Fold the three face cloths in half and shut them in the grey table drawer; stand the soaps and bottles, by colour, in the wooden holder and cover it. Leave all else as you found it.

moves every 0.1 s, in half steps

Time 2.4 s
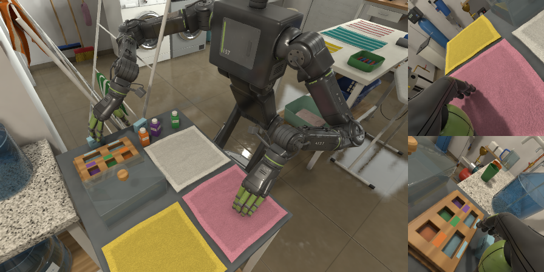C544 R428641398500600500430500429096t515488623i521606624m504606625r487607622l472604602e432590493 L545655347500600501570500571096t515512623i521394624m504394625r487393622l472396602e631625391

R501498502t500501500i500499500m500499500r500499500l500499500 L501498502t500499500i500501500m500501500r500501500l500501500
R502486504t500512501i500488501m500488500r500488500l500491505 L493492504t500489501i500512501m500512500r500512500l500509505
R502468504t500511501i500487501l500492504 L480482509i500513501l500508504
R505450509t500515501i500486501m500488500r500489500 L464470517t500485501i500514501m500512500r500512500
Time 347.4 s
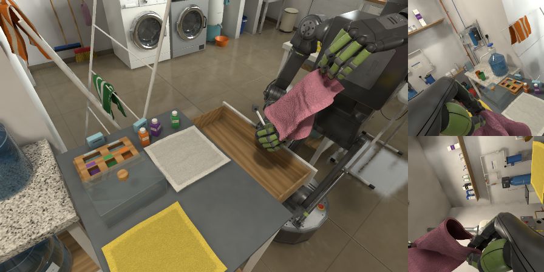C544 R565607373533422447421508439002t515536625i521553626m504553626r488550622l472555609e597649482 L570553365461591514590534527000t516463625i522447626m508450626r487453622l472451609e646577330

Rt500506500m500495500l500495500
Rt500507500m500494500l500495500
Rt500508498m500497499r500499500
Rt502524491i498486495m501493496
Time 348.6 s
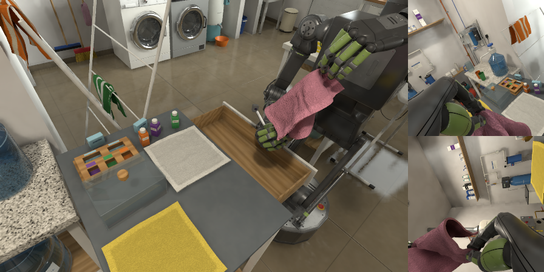C544 R565607373533422447421508439000t517538625i521551626m508551626r488547621l473549609e597649482 L570553365461591514590534527000t516463625i522447626m508450626r487453622l472451609e646577330

hold
hold
hold
hold
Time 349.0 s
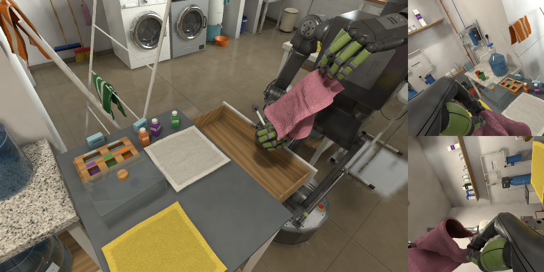C544 R565607373533422447421508439000t517538625i521551626m508551626r488547621l473549609e597649482 L570553365461591514590534527000t516463625i522447626m508450626r487453622l472451609e646577330

hold
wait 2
R496496507503502504500 L503498499
R494492513507504508500 L505500498
R489488517513506515500 L509500496501498498500
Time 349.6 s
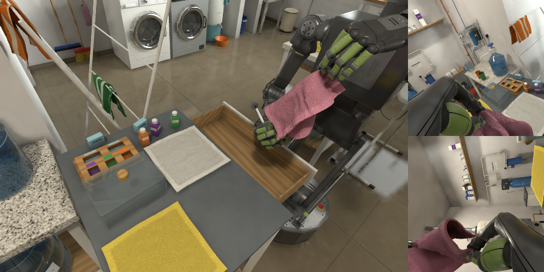C544 R564606375535425444419507441000t517538625i521551626m508551626r488547621l473549609e596649484 L571554364461591514590534527000t516463625i522447626m508450626r487453622l472451609e646577330

R485484521516508521500 L510502494500496496500
R484482523516508521500 L511502492499494497500
R485482521516508521500 L511504492501496498500
R486480520518508522500 L512506490501496498500
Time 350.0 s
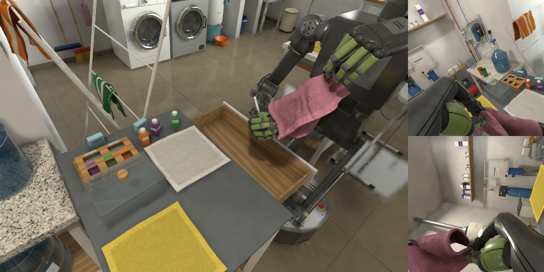C544 R560604379542440432415500447000t517538625i521551626m508551626r488547621l473549609e589646491 L573555362463592513590532531000t516463625i522447626m508450626r487453622l472451609e648577329

R487480518518508522500 L510508489501496498500
R488480519516508521500 L509510491501496498500
R489480517516508521500 L511510492500496496500
R489478517518508522500 L511510492500494496500
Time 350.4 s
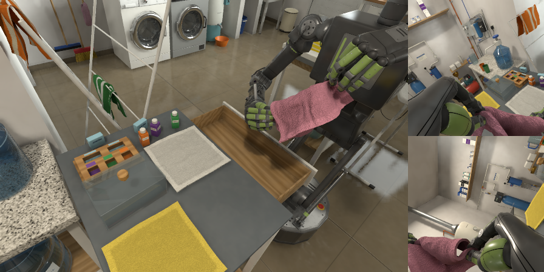C544 R558601381546454424413494451000t517538625i521552626m508551626r488547621l473549609e581642499 L575557360464593512589530534000t516463625i522448626m508450626r487453622l472451609e650578328

R491478513516508521500 L511510492
R494478513516508521500 L511512492501496498500
R495478511518508522500 L512512490501496498500
R495476511518506522500 L510512489501496498500
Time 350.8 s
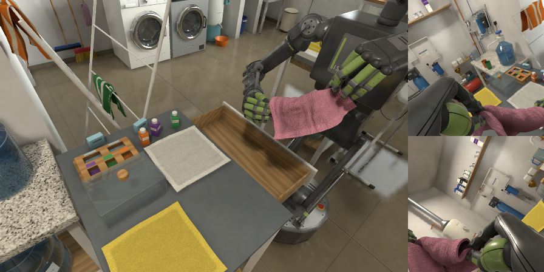C544 R555597384547475415412485456000t517538625i521552626m508551627r488547621l473549609e572635505 L577561357466593512589528537000t516463625i523448626m508450626r487453622l472451609e652580327

R496476509519506521500 L509512491501494498500
R496474507520506519500 L511514492501494498500
R496472507519506521500 L512518490501496498500
R496472507521506521500 L513522488503496499500
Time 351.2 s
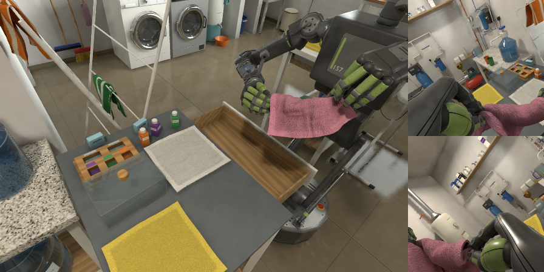C544 R554593385546493411412478457000t517538625i521552626m508551627r488547621l473549609e561624510 L578564355466593511588527540000t516463625i523448626m508450626r487453622l472451609e655582327

R497472505520506519500 L513524488502496501500
R497470505520506519500 L513524488502496501500
R500470504521506521500 L513526488503496499500
R500470504521506521500 L512528490501496498500
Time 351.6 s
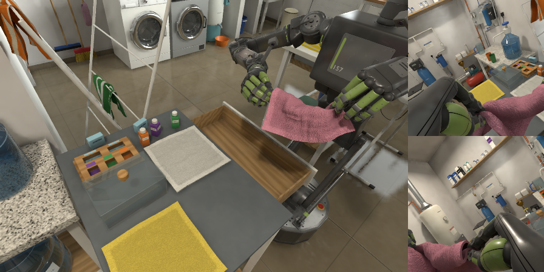C544 R553587386540516410414471457000t517538625i521551626m508551627r488547621l473549609e551609513 L581571352466593512586526544000t516463625i523448626m508450626r487453622l472451609e660587326

R498470504520506519500 L512528490501494498500
R499470502520506519500 L509526491
R502468501521506521500e472432493 L508526493502496501500
R502470501521508521500 L507526495502494501500
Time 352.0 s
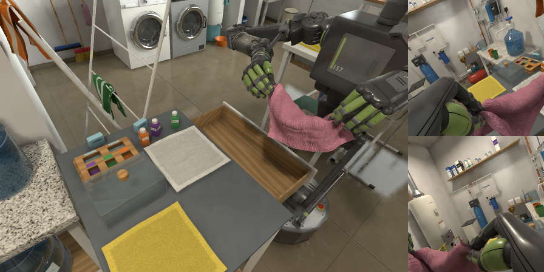C544 R552582386533532411417466456000t517539625i521551626m508551627r488547621l473549609e544595512 L582576350466593512585525547000t516463625i523448626m508450626r487453622l472451609e664591326

R502470501521506520500 L505526498503494499500
R503472499522504518500 L504524500504496500500
R501472498522504518500 L502522501505496503500
R504472497523504516500 L501522503504496504500
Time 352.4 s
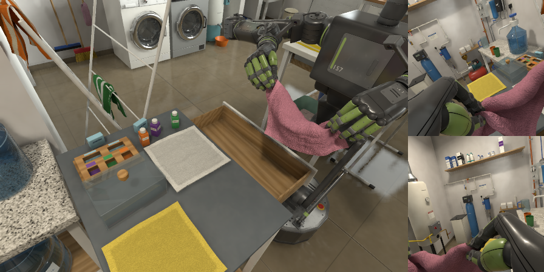C544 R552576386523553418420462453000t517539625i521551626m508551627r488547621l473549609e540583508 L582583350465593513583524551000t516463625i523448626m508450626r487453622l472451609e667596326

R504474497523504516500 L500522504504494504500
R504472496525504517500 L499522506506494505500
R504474496525504517500 L499522506506496505500
R504474496523502516500e493450465 L496520507506496505500e509512504
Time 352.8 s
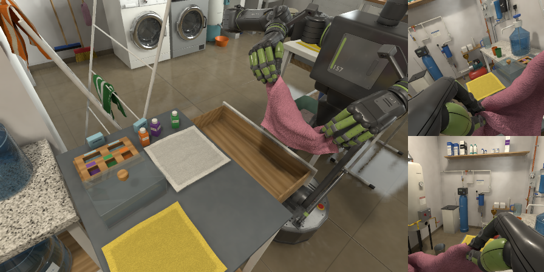C544 R552572385513569429424461448000t517539625i521551626m508551627r488547621l473549609e538574501 L582588351461590516580525555000t516463625i523448626m508450626r487453622l472451609e670601327

R504474493523502516500 L496522509505496503500e505518507
R505472494523504516500 L494522513505494503500e500522509
R505474494523504516500 L493520514506494505500
R504480496520502514500 L495516511504496504500
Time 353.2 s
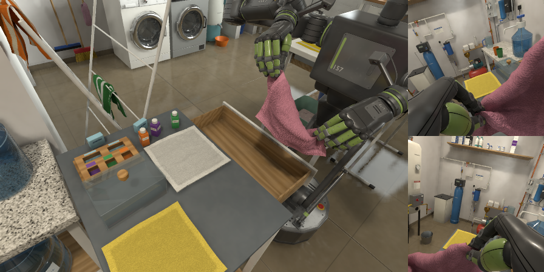C544 R552567384503581442427462443000t517539625i521551626m508551627r488547621l473549609e537563493 L580593353457589519577524559000t516463625i523448626m508450626r487453622l472451609e671605329

R504486497513502509500 L496510507504498502500
R504492500507502504500
L500500504
hold
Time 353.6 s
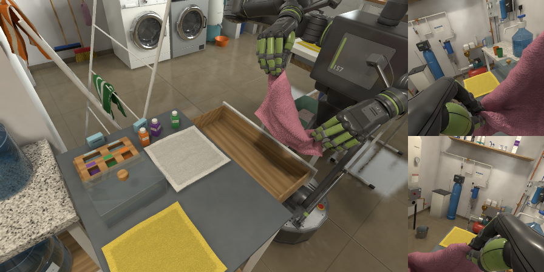C544 R552566384500584446427463442000t517539625i521551626m508551627r488547621l473549609e537560490 L579594354457588520576524560000t516463625i523448626m508450626r487453622l472451609e671606330

hold
hold
hold
hold
L501496503
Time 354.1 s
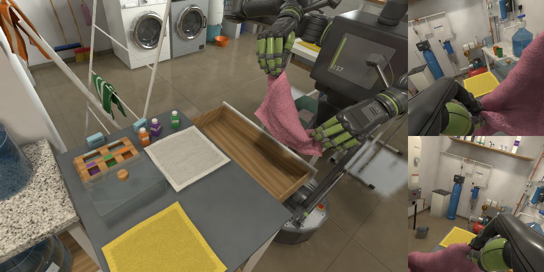C544 R552566384500584446427463442000t517539625i521551626m508551627r488547621l473549609e537560490 L579594354457588520576524560000t516463625i523448626m508450626r487453622l472451609e670606330

hold
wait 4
Lt504465482i496521490m497510494r500497501l499497501
Lt501489495i499498500m497495499r499485502l497485503
Lt499519500i499477500m498473501r499466502l499468501
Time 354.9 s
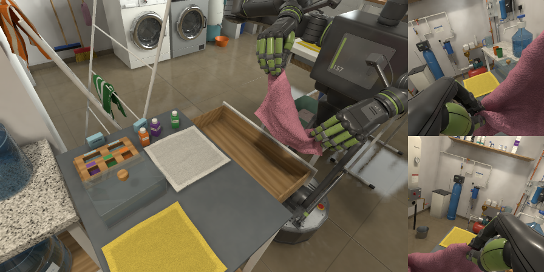C544 R552566384500584446427463442000t517539625i521551626m508551627r488547621l473549609e537560490 L579594354457588519576524560000t515462625i523446627m506449626r487449623l471447611e670606330

Lt500530500i499473500m498468501r499467499l501467499
Lt500535500i498475498m498473499r501478498
Lt500518499i498479496m498480496r501491498l502490498
Lt500505499i499490497m499491497l501496499
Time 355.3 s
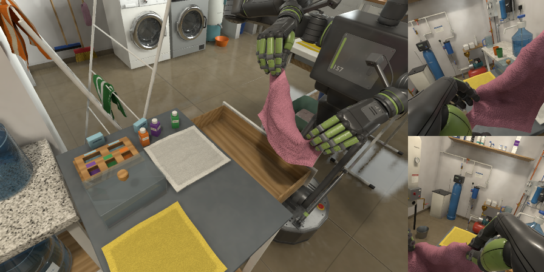C544 R552566384500584446427463442000t517539625i521551626m508551627r488547621l473549609e537560490 L579594354457588520576524560056t515490625i521419626m504419626r487417622l472416610e670606330

Li500498500m500498500
Lm501503501
Lt500499500i500504501
hold
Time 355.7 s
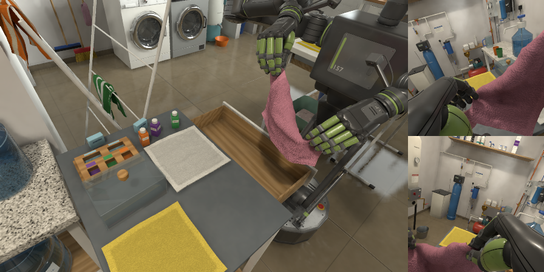C544 R552566384500584446427463442000t517539625i521551626m508551627r488547621l473549609e537560490 L579594354457588520576524560062t515491624i521415625m504414625r487416622l472413609e670606330

Li500501500m500501500
hold
hold
hold
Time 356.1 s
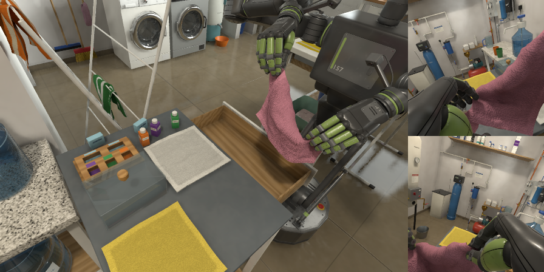C544 R552566384500584446427463442000t517539625i521551626m508551627r488547621l473549609e537560490 L579594354457588520576524560060t515491624i521416625m504415625r487416622l472413609e670606330

Lm500501500
Lm501501500
Lm501501501
hold
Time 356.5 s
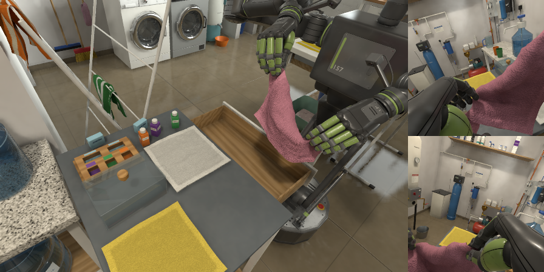C544 R552566384500584446427463442000t517539625i521551626m508551627r488547621l473549609e537560490 L579594354457588520576524560060t515491624i521416625m504416625r487416622l472413609e670606330

hold
hold
hold
hold
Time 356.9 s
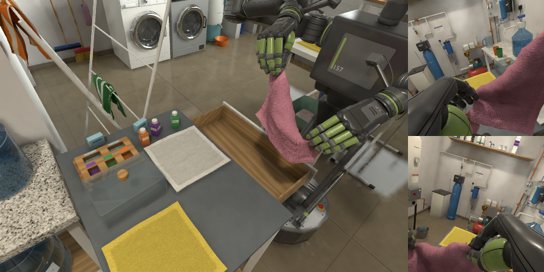C544 R552566384500584446427463442000t517539625i521551626m508551627r488547621l473549609e537560490 L579594354457588520576524560060t515491624i521416625m504416626r487416622l472413609e670606330

hold
Lm500500499
hold
Lm499500499
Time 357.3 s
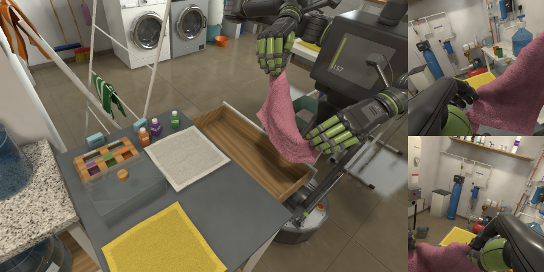C544 R552566384500584446427463442000t517539625i521551626m508551627r488547621l473549609e537560490 L579594354457588520576524560060t515491624i521416625m504416625r487416622l472413609e670606330

hold
Li500493500
Li499497501
Li500488499
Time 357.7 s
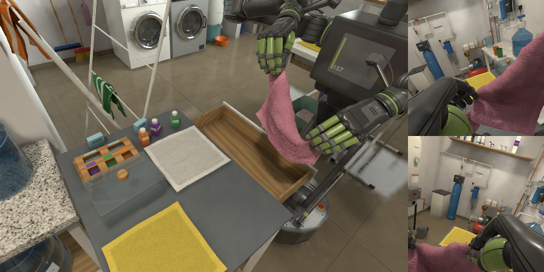C544 R552566384500584446427463442000t517539625i521551626m508551627r488547621l473549609e537560490 L579594354457588520576524560061t515491624i521413625m503416625r487416622l472413609e670606330

Li500490499
Li501489498
Li501493499
Li500495499
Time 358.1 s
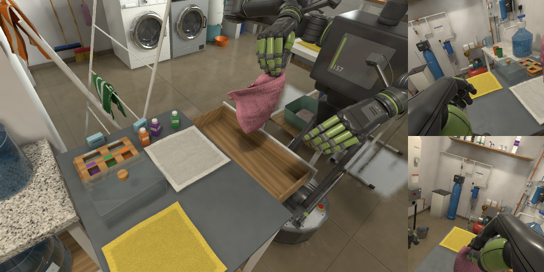C544 R552566384500584446427463442000t517539625i521551626m508551627r488547621l473549609e537560490 L579594354457588519576524560068t515491624i521400624m503416625r487416622l472413609e670606330

Li500497500
Li500497500
Li500497500
Li500496499
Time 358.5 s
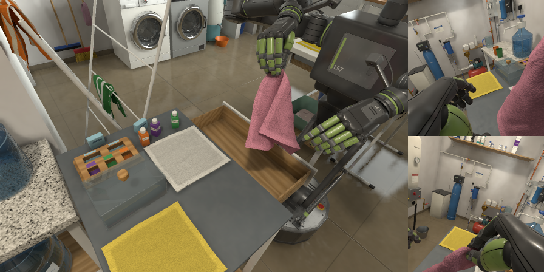C544 R552566384500584446427463442000t517539625i521551626m508551627r488547621l473549609e537560490 L579594354457588520576524560070t515491624i521396624m503416625r487416622l472413609e670606330

Li500496499
Li500495498
hold
Li500497499
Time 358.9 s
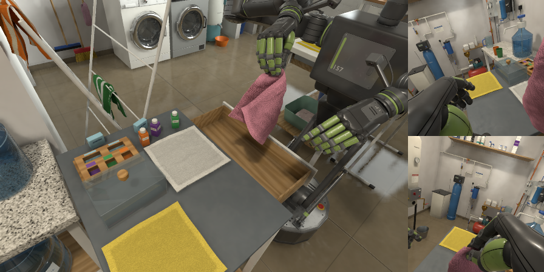C544 R552566384500584446427463442000t517539625i521551626m508551627r488547621l473549609e537560490 L579594354457588519576524560073t515491624i521390622m503416625r487416622l472413609e670606330

Li500499500
hold
Li500498499
hold
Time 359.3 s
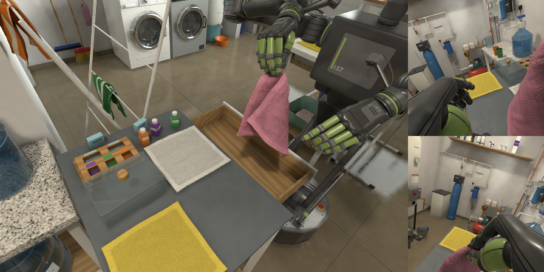C544 R552566384500584446427463442000t517539625i521551626m508551627r488547621l473549609e537560490 L579594354457588520576524560073t515491624i521389622m503416625r487416622l472413609e670606330

hold
hold
hold
hold
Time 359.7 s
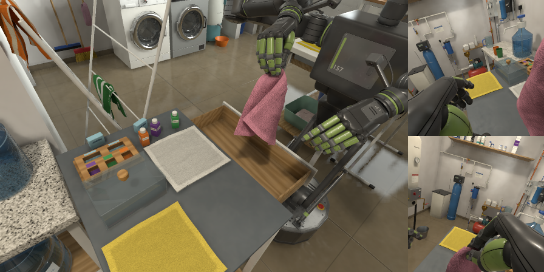C544 R552566384500584446427463442000t517539625i521551626m508551627r488547621l473549609e537560490 L579594354457588520576524560074t515491624i521387621m503416625r487416622l472413609e670606330

hold
hold
hold
hold
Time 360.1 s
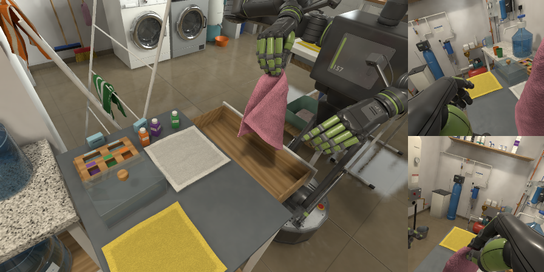C544 R552566384500584446427463442000t517539625i521551626m508551627r488547621l473549609e537560490 L579594354457588520576524560074t515491624i521387621m503416625r487416622l472413609e670606330

hold
hold
hold
hold
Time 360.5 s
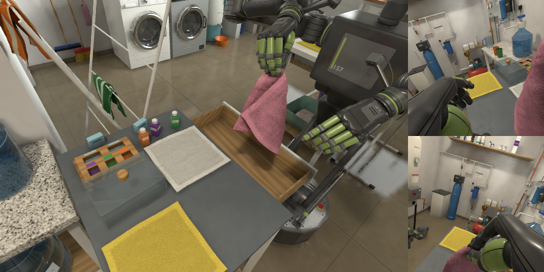C544 R552566384500584446427463442000t517539625i521551626m508551627r488547621l473549609e537560490 L579594354457588520576524560074t515491624i521387621m503416625r487416622l472413609e670606330

hold
hold
hold
hold
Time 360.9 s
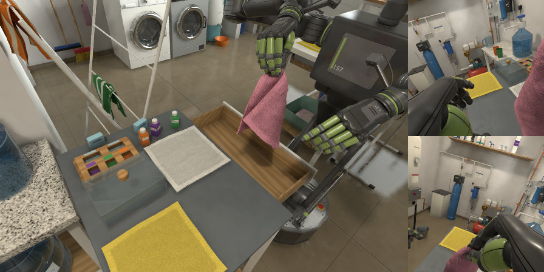C544 R552566384500584446427463442000t517539625i521551626m508551627r488547621l473549609e537560490 L579594354457588519576524560074t515491624i521387621m503416625r487416622l472413609e670606330

hold
hold
hold
hold
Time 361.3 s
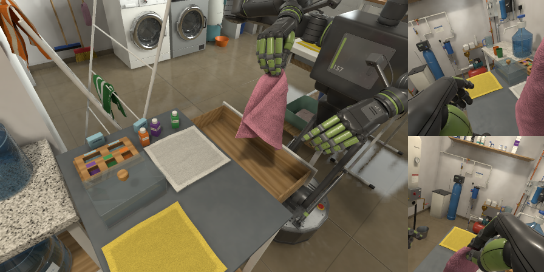C544 R552566384500584446427463442000t517539625i521551626m508551627r488547621l473549609e537560490 L579594354457588520576524560074t515491624i521387621m503416625r487416622l472413609e670606330

hold
hold
hold
hold
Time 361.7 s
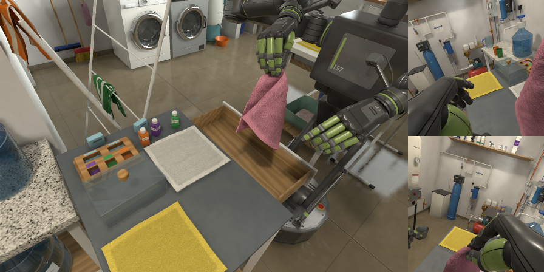C544 R552566384500584446427463442000t517539625i521551626m508551627r488547621l473549609e537560490 L579594354457588520576524560074t515491624i521387621m503416625r487416622l472413609e670606330

hold
hold
hold
hold
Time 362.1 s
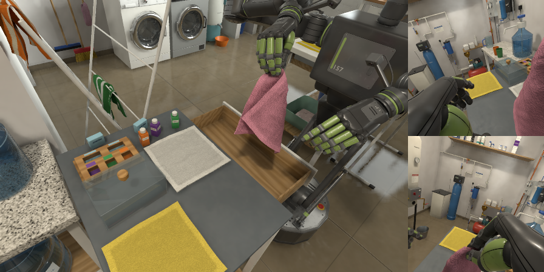C544 R552566384500584446427463442000t517539625i521551626m508551627r488547621l473549609e537560490 L579594354457588520576524560074t515491624i521387621m503416625r487416622l472413609e670606330

hold
hold
hold
hold
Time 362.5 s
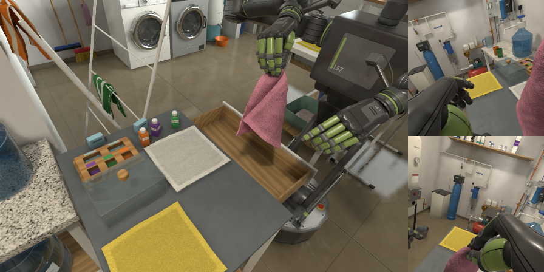C544 R552566384500584446427463442000t517539625i521551626m508551627r488547621l473549609e537560490 L579594354457588520576524560074t515491624i521387621m503416625r487416622l472413609e670606330

hold
hold
hold
hold
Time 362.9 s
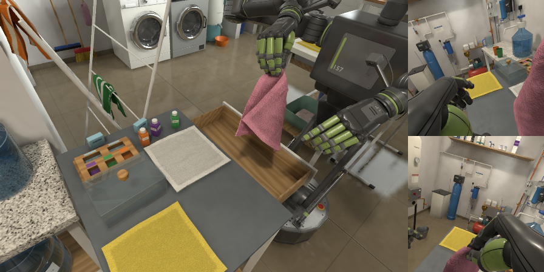C544 R552566384500584446427463442000t517539625i521551626m508551627r488547621l473549609e537560490 L579594354457588520576524560074t515491624i521387621m503416625r487416622l472413609e670606330

hold
hold
hold
hold
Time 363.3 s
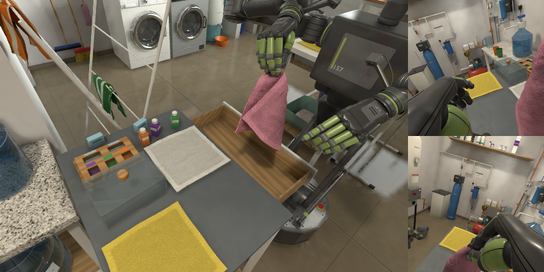C544 R552566384500584446427463442000t517539625i521551626m508551627r488547621l473549609e537560490 L579594354457588520576524560074t515491624i521387621m503416625r487416622l472413609e670606330

hold
hold
hold
hold
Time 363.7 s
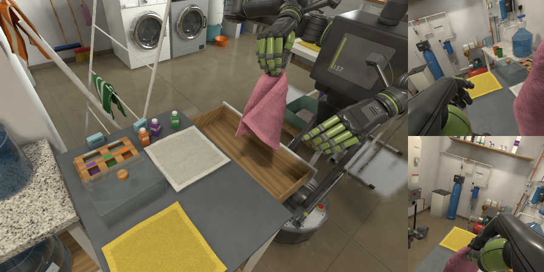C544 R552566384500584446427463442000t517539625i521551626m508551627r488547621l473549609e537560490 L579594354457588520576524560074t515491624i521387621m503416625r487416622l472413609e670606330

hold
hold
hold
hold
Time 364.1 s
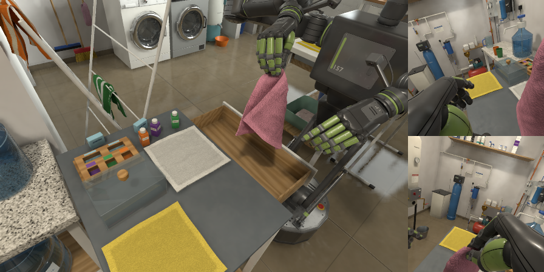C544 R552566384500584446427463442000t517539625i521551626m508551627r488547621l473549609e537560490 L579594354457588520576524560074t515491624i521387621m503416625r487416622l472413609e670606330

hold
hold
hold
hold
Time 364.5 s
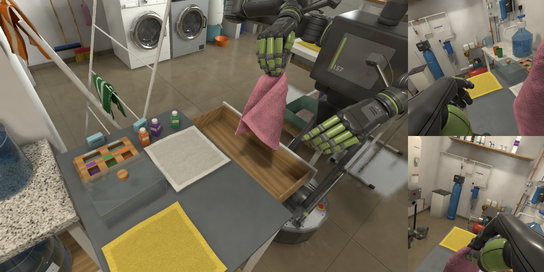C544 R552566384500584446427463442000t517539625i521551626m508551627r488547621l473549609e537560490 L579594354457588520576524560074t515491624i521387621m503416625r487416622l472413609e670606330

hold
hold
hold
hold
